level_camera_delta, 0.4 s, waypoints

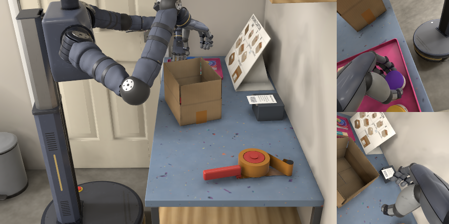R 80 527 1428, 7 100 5, 78 -9 62, 60, tips 15 9 125, 21 84 125, 4 84 125, -12 85 121, -27 87 109. L -7 850 2073, -22 97 11, -11 -14 98, 40, tips 15 -19 124, 21 -73 126, 4 -73 125, -13 -68 122, -28 -70 109. Base. Camera 889, -2 49 87, 100 4 0

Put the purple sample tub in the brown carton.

R500500500500500500501t500500500i500500500m500500501r500499500 L501475492500498501484t501478496i500514497m500509498r500502500l500502500 B500500500
